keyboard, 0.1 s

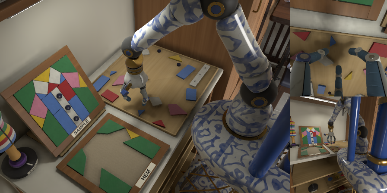R -33 783 724, 6 100 0, -57 3 82, 59, tips 0 -37 147, 33 19 146, -33 19 147. Base. Camera 845, -1 73 68, 100 1 0

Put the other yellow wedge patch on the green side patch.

> d3 w28
